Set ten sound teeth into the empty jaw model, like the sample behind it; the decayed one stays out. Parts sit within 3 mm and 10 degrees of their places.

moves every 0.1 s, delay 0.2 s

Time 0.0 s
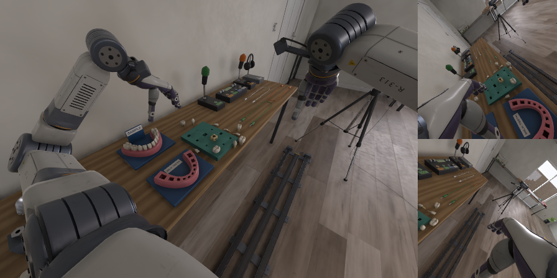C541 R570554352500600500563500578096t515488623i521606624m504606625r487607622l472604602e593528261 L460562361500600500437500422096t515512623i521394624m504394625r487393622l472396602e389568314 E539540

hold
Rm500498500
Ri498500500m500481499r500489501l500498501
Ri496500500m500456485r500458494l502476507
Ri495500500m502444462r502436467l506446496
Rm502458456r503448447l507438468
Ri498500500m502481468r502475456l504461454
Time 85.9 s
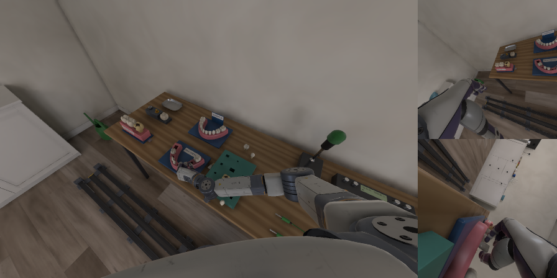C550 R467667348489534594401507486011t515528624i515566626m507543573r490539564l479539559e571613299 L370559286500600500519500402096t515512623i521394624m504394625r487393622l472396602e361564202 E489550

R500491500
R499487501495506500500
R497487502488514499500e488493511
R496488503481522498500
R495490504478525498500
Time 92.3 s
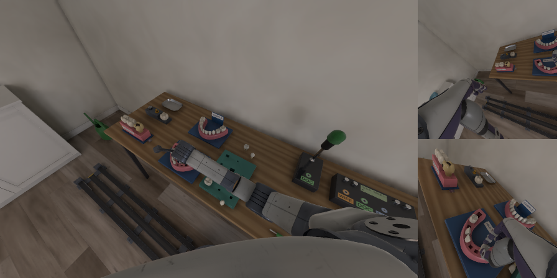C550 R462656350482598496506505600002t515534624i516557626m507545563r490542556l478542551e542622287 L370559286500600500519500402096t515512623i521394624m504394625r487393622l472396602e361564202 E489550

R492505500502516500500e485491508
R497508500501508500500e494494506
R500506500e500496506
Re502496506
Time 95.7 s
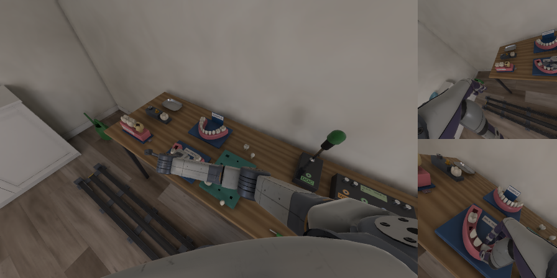C550 R457666350484598507539500592008t515530624i515561626m507545563r490542556l478542551e534612299 L370559286500600500519500402096t515512623i521394624m504394625r487393622l472396602e361564201 E489550

Rm499498507r500499504l501499504
Rr500500503l501498504
Rm500499505r500500502l500499504
Rm500500502r500500502
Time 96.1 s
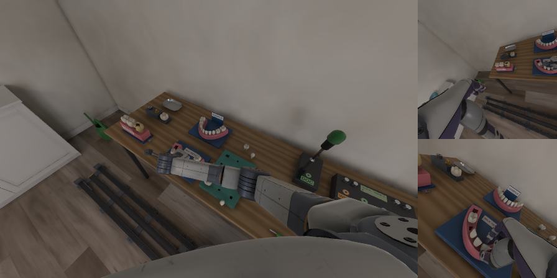C550 R457666350484598507539500592008t515531624i515563625m507544568r490540561l479540555e534612299 L370559286500600500519500402096t515512623i521394624m504394625r487393622l472396602e361564202 E489550

Rm500500502r500500502
Rm500500502r500500502
Rr500500502l501500501
R500497500t500494500i500506500r500500502
R500492500
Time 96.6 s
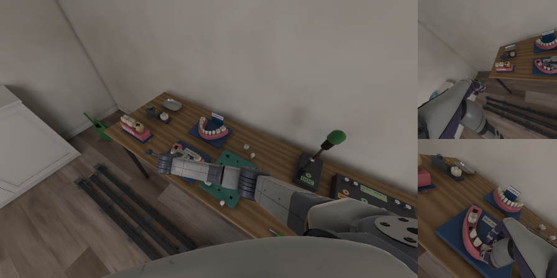C550 R457666350484598507539500592008t515531624i515563625m506543574r490540564l478539559e534612299 L370559286500600500519500402096t515512623i521394624m504394625r487393622l472396602e361564202 E489550

R503486497500497499500
R509483492499492497500
R520483483498485495500
R533486472498478494500e551501507
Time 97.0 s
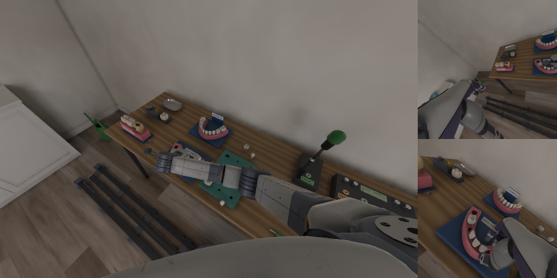C550 R457663350484599507537500593016t515525624i515569625m506543575r490540566l479539560e535612300 L370559286500600500519500402096t515512623i521394624m504394625r487393622l472396602e361564201 E489550

R544490462498474492500e562500505
R548494457499473492500e565497502
R548496456499474492500e563494498
R548498456500475492500e560491495
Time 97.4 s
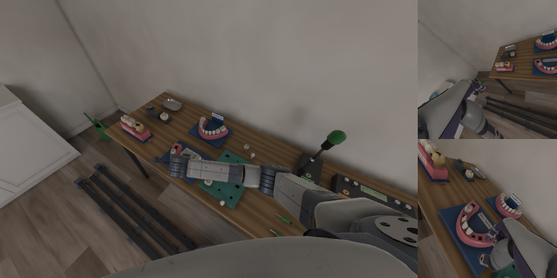C550 R470658338492600501509499600016t515525624i515569625m506543575r490540566l479539560e552612302 L370559286500600500519500402096t515512623i521394624m504394625r487393622l472396602e361564201 E489550

R548500456500476492500e558488493
R549501455501476492500e557486490
R548503456501476493500e555483488
R547505457502476493500e553481485
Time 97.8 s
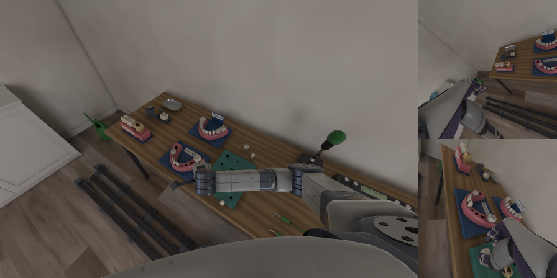C550 R489657322502600501477499597016t515525624i515569625m506543575r490540566l479539560e575609301 L370559286500600500519500402096t515512623i521394624m504394625r487393622l472396602e361564201 E489550

R542507461502479494500e546481484
R534508468502483495500
R524507478501488497500
R512505489500493498500
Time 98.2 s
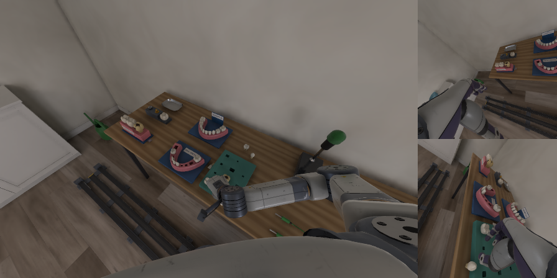C550 R507659306510599506449500586016t515525624i515569625m506543575r490540566l479539560e595603295 L370559286500600500519500402096t515512623i521394624m504394625r487393622l472396602e361564202 E489550

R504502496
hold
R500500501500500500500
hold
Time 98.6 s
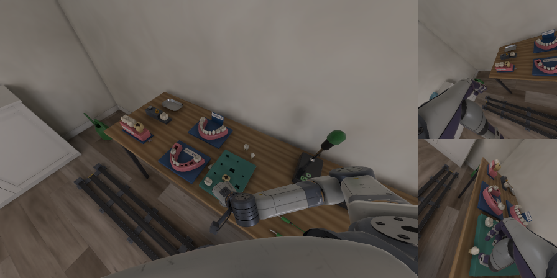C550 R511660302512599508441501581016t515525624i515569625m506543575r490540566l479539560e602600292 L370559286500600500519500402096t515512623i521394624m504394625r487393622l472396602e361564201 E489550

hold
R500500500
hold
R500502500i500499500
R502510501500503500500t500505499i500495499m500500499l500501499
R503519501501506500500t500503500i500497500m499500500l500501500
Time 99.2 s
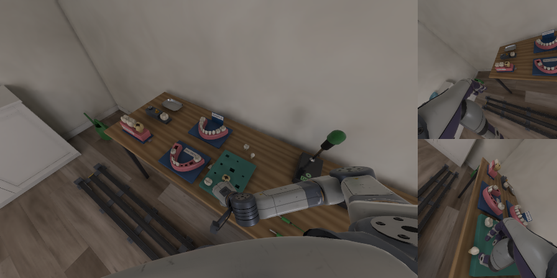C550 R512660302512599508441500581016t515525624i515569625m506543575r490540566l479539560e602599292 L370559286500600500519500402096t515512623i521394624m504394625r487393622l472396602e361564201 E489550

R503526502501507500500t500505499i500495499m500500499
R503528502501506500500t500498500i500501500m500500501
R502523502t500504499i500495499m500500499r500500499l500500499e497506497
R501516500t500497501i499502501m500500501r499500500l500499500
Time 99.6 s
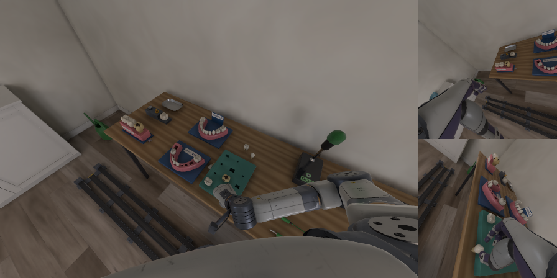C550 R512668302512599508447500585010t515529624i516565625m506543574r490540566l479539559e601602290 L370559286500600500519500402096t515512623i521394624m504394625r487393622l472396602e361564202 E489550

R501508501t500504499i500496499m500500499r500500499
Rt500498501i500502501m500500501r500500501l500500501
hold
R500500499t500502501i500498501
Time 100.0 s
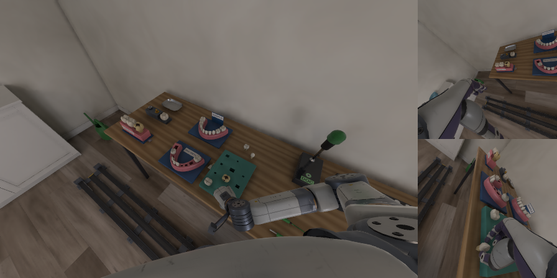C550 R513673303512599508449499586009t515529624i515563625m506543574r490540565l479539559e600604289 L370559286500600500519500402096t515512623i521394624m504394625r487393622l472396602e361564201 E489550

Rt500504500i500496500
Rt500505500i500495500
Ri500498500
Rt501506498i501494498m500500499r500500499l500500499
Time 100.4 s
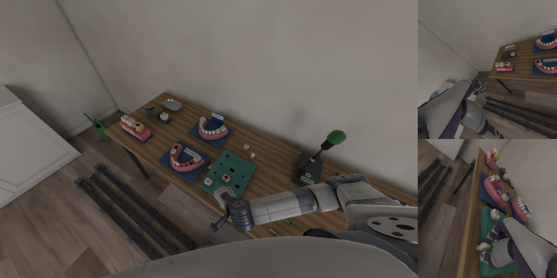C550 R513673303512599508449499586007t515531624i516562626m506543575r490540566l478539560e600604289 L370559286500600500519500402096t515512623i521394624m504394625r487393622l472396602e361564202 E489550

Rt501511497i502488496m500500497r500500497l501500497
Rt502515495i503484494
Rm500500497r500500497
Rt501516495i502485495m500500497r500500497l501500497
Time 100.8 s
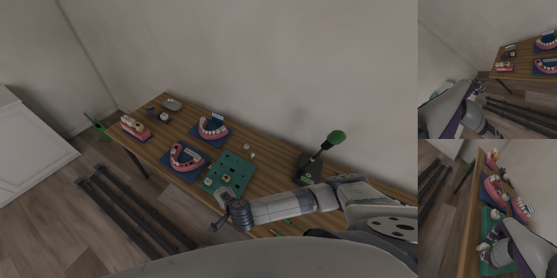C550 R513673303512599508449499586005t515532624i516561625m506543573r490540565l479539558e600604289 L370559286500600500519500402096t515512623i521394624m504394625r487393622l472396602e361564202 E489550

Rm500500497r500500497
Rt502515495m500500497r500500497
Rm500500497r500500497l500500498
R500497501
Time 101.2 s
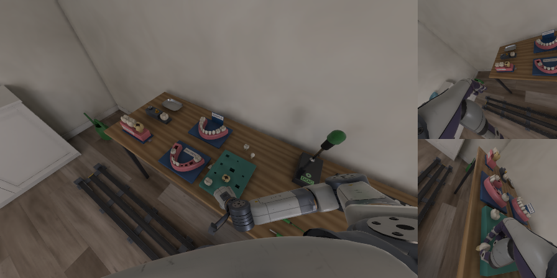C550 R513673303512599508449499586005t514532624i516560625m506543569r490540561l479539555e600604289 L370559286500600500519500402096t515512623i521394624m504394625r487393622l472396602e361564202 E489550

R500492501m500500497r500501497l500500498
R495482505500497500500
R488471510500492500500m500500497l500501498
R478465520500487501500e494483525
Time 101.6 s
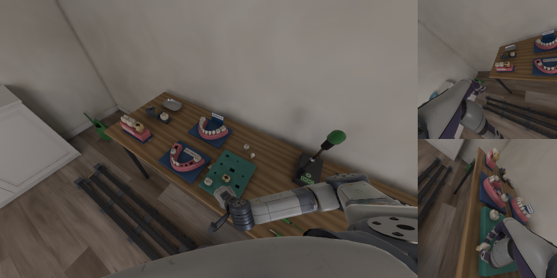C550 R513671303512599508449500586005t515532624i516560625m507544566r490540558l479539553e601604289 L370559286500600500519500402096t515512623i521394624m504394625r487393622l472396602e361564201 E489550

R468466530500483501500m500501498r499501499
R460472538500481500500
R455477542500480500500m500501499r499502499l500501500
R453482543500480500500
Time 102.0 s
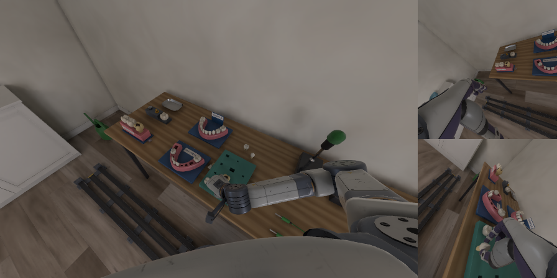C550 R504659311510599510434499575005t515532624i516560625m507544563r490541557l479540551e598598297 L370559286500600500519500402096t515512623i521394624m504394625r487393622l472396602e361564202 E489550

R453486543500481501500e466481533
R452490543501481501500e464479532
R453493544501481501500
R453495544500481501500
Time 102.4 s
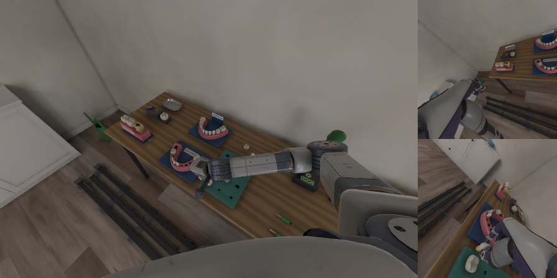C550 R486653328507599512417499556005t515532624i516560625m507545563r490543556l478541551e587592310 L370559286500600500519500402096t515512623i521394624m504394625r487393622l472396602e361564202 E489550

R453497544500481501500
R452500543500480501500
R452503543500480501500
R455506542501480501500
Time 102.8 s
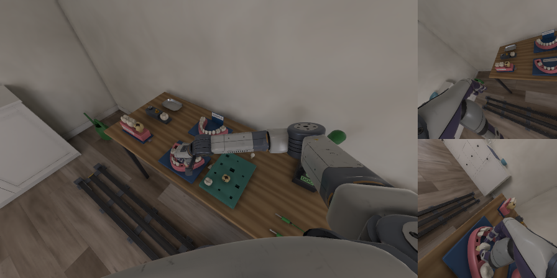C550 R467651345503599514405499532005t515532624i516560625m507545563r490543556l478541551e571584321 L370559286500600500519500402096t515512623i521394624m504394625r487393622l472396602e361564201 E489550

R461509538501481501500
R470512529501483501500
R482513516500489501500
R493512506500494501500
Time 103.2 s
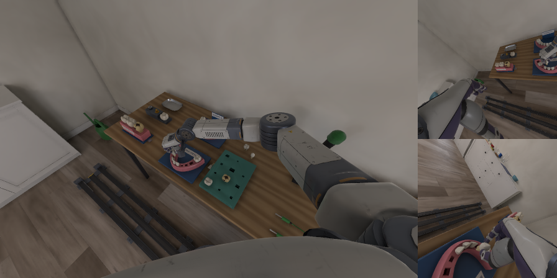C550 R450653360499599515400498507005t515533624i516560625m507545563r490543556l478541551e549578325 L370559286500600500519500402096t515512623i521394624m504394625r487393622l472396602e361564201 E489550

R499508501
R501504500501499500500
hold
R500501500
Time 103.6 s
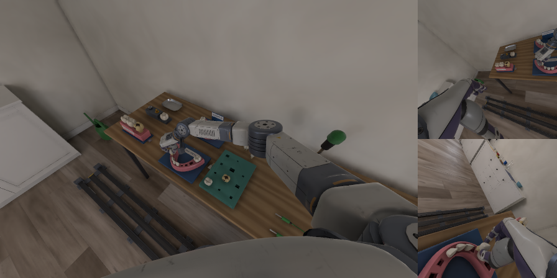C550 R447657363497599514400497499005t515533624i516560625m507545563r490543556l478541551e540583322 L370559286500600500519500402096t515512623i521394624m504394625r487393622l472396602e361564202 E489550

hold
hold
hold
R500503499499503501500
R500505499499506501500
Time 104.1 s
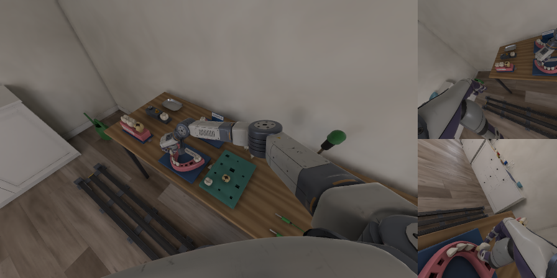C550 R447657363497599515400497499005t515533624i516560625m507545563r490543556l478541551e540583322 L370559286500600500519500402096t515512623i521394624m504394625r487393622l472396602e361564201 E489550

R501508499499505501500
R501508500
R501510500
R500511500
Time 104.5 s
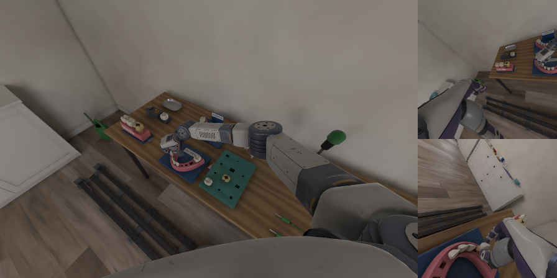C550 R447659363497599514400496504005t515533624i516560625m507545563r490543556l478541551e541584322 L370559286500600500519500402096t515512623i521394624m504394625r487393622l472396602e361564202 E489550

R500512500
R499511500
R499509500
R500507500
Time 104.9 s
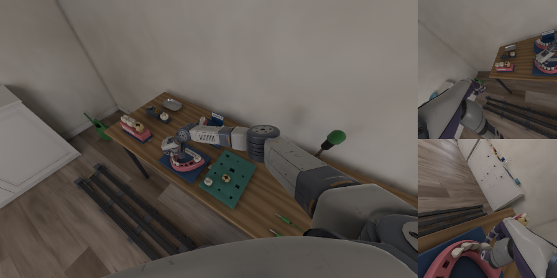C550 R447664363497599514400496504005t515533624i516560625m507545563r490543556l478541551e540587320 L370559286500600500519500402096t515512623i521394624m504394625r487393622l472396602e361564201 E489550

R500505500
R500502500
hold
hold
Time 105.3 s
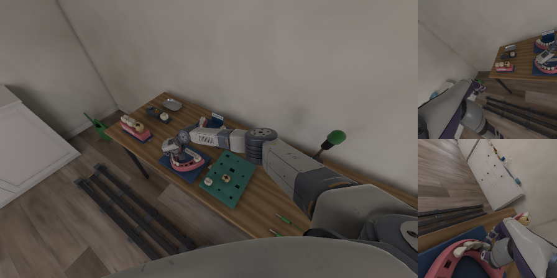C550 R447666363497599514400496504005t515533624i516560625m507545563r490543556l478541551e538589319 L370559286500600500519500402096t515512623i521394624m504394625r487393622l472396602e361564201 E489550

hold
Rt501507498i501492498
Rt500499500i500499500
Rt500498500i500502500
Rt500496500i500504500
hold
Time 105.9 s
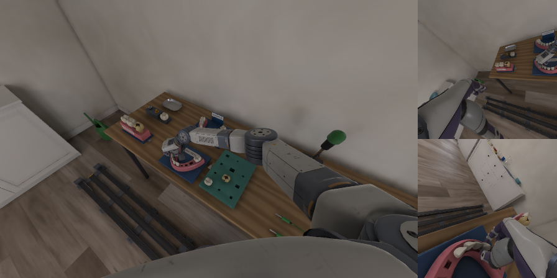C550 R447666363497599514400496504006t515532624i515561626m507545563r490543556l478541551e538589319 L370559286500600500519500402096t515512623i521394624m504394625r487393622l472396602e361564201 E489550

hold
Ri499502500m500499505r500499502l500499502
Rm500499504r500498506l501498505
Rm500499508r500500505l500499504
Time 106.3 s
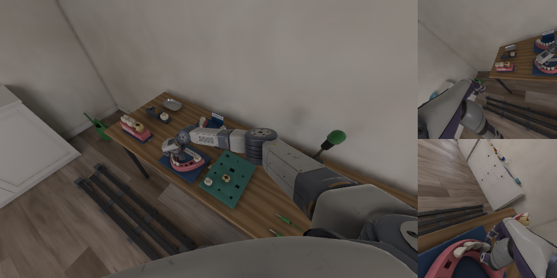C550 R447666363497599514400496504012t515528624i515565626m507545563r490543556l478541551e538589319 L370559286500600500519500402096t515512623i521394624m504394625r487393622l472396602e361564202 E489550

Rr500499503
Rr500500502l500500502
Rm499500502r500500502
Rm499500502r500500502
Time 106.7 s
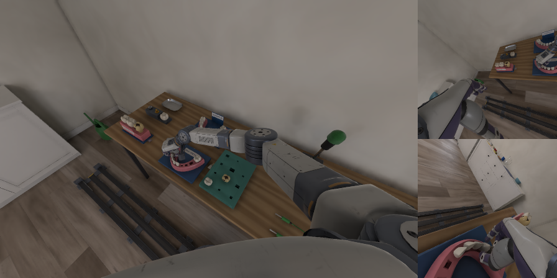C550 R447666363497599514400496504012t515528624i515567626m507543570r490541561l478540556e538589319 L370559286500600500519500402096t515512623i521394624m504394625r487393622l472396602e361564202 E489550

Rt500494500i500505499m500500502r500500502l501500502
R500495500t500490500i500510499m500500502r500500502
R502489499500499500500i500509500r500500502
R509482494502493499500l500500501e517487509
R520481487504486499500r500499501e530486511
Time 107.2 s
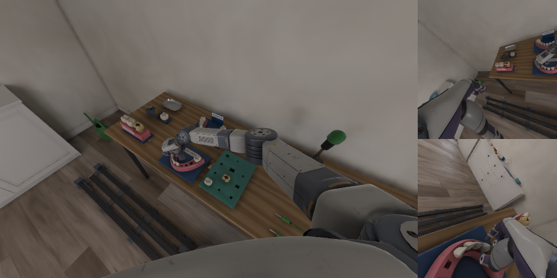C550 R447666363497599514400496504019t515523624i515571625m506543573r490541564l479539558e538588319 L370559286500600500519500402096t515512623i521394624m504394625r487393622l472396602e361564201 E489550

R535483476506478499500
R549488467507473500500
R558492461508470500500
R561495460507470501500
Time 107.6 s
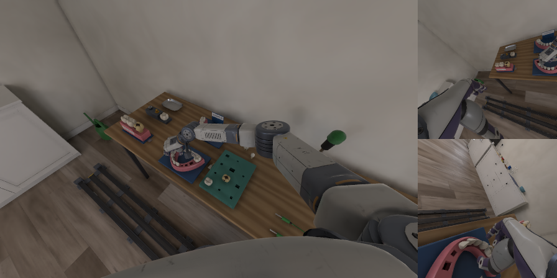C550 R454659358495598518401497488027t515518624i515576626m506543574r490540566l478539559e550584323 L370559286500600500519500402096t515512623i521394624m504394625r487393622l472396602e361564201 E489550

R561498459507470502500e563498486
R560500460506471503500
R560503460506471503500
R557505463506473503500
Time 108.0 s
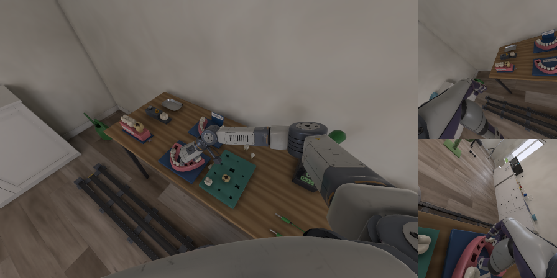C550 R475656344485596525413499451027t515518624i515576626m506543574r490540566l478539559e574583320 L370559286500600500519500402096t515512623i521394624m504394625r487393622l472396602e361564202 E489550

R549508468505476503500
R539509475503481503500
R523508485501488502500
R510504494
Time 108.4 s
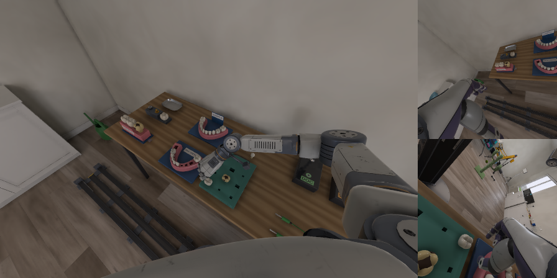C550 R497657330472592526435502424027t515518624i515576626m506543574r490540566l478539559e594583311 L370559286500600500519500402096t515512623i521394624m504394625r487393622l472396602e361564202 E489550

hold
hold
R500500500
hold
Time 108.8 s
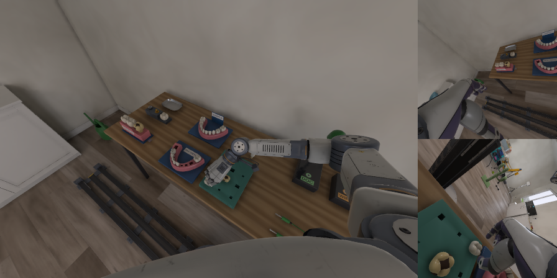C550 R503659326468592524443501418027t515518624i515576626m506543574r490540566l478539559e599583308 L370559286500600500519500402096t515512623i521394624m504394625r487393622l472396602e361564202 E489550

hold
hold
R494509501500499500500e493502504
R489518502
R488525503
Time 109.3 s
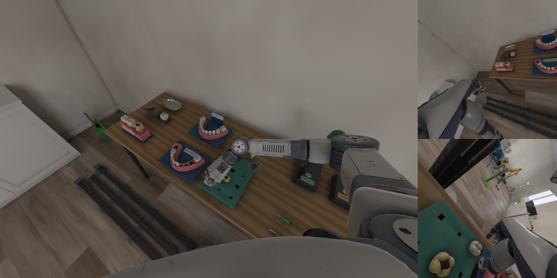C550 R503659326468592524443501418027t515518624i515576626m506543574r490540566l478539559e598583308 L370559286500600500519500402096t515512623i521394624m504394625r487393622l472396602e361564202 E489550

R491526503500499500500
R495522503
R497516502
R499508501
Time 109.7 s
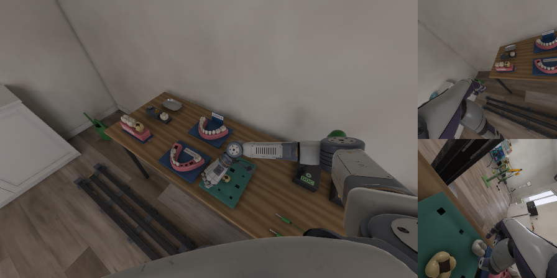C550 R499667327468592523444501417027t515518624i515576626m506543574r490540566l478539559e593588309 L370559286500600500519500402096t515512623i521394624m504394625r487393622l472396602e361564201 E489550

hold
hold
R500500500t500505501i500494500
hold
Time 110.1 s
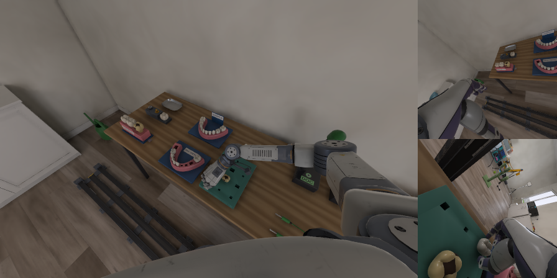C550 R498671327467592523445501417027t515518624i515576626m506543574r490540566l478539559e591590309 L370559286500600500519500402096t515512623i521394624m504394625r487393622l472396602e361564202 E489550

Rt500505500i500494500
Rt500506500i500494500
Rt500505500i500494500
Rt500505500i500496500
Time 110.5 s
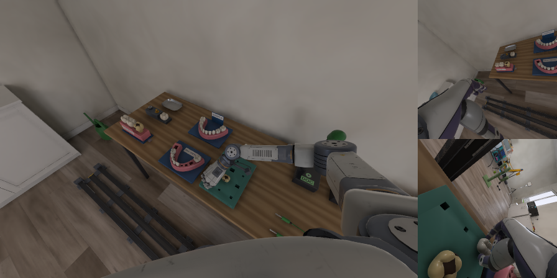C550 R498671327467592523445501417019t515523625i515571626m506543574r490540566l478539559e591590309 L370559286500600500519500402096t515512623i521394624m504394625r487393622l472396602e361564202 E489550

Rt501505498i501493498
Rt501511497i502487497m500500497r500500497l501500498
Rt502516496i503483495
Rm500500497r500500497l501501497
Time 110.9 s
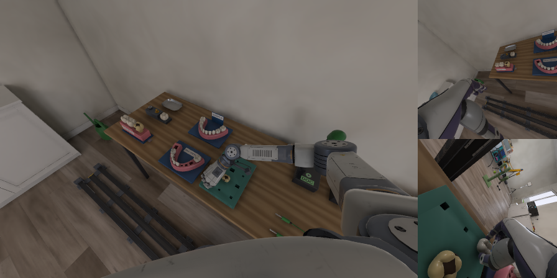C550 R498671327467592523445501417016t515525625i515568626m506543574r490540566l478539559e591590309 L370559286500600500519500402096t515512623i521394624m504394625r487393622l472396602e361564202 E489550

Rt501516496i502483495m500500497r500500497
Rm500500497l501500498
Rm500500497r500500497l500500498
hold
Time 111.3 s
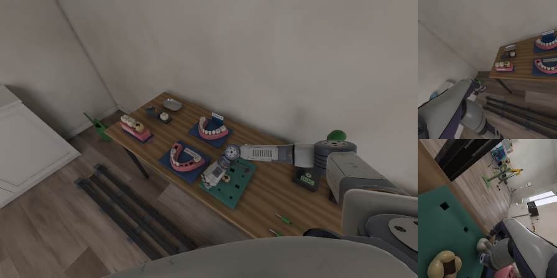C550 R498671327467592523445501417015t515526624i516568626m506543570r490540562l479540556e591590309 L370559286500600500519500402096t515512623i521394624m504394625r487393622l472396602e361564202 E489550

R500497500m500500497r500501497l500500498
R500492500
R499484501500501500500m500500497r500501497l500501498
R498477501500503500500
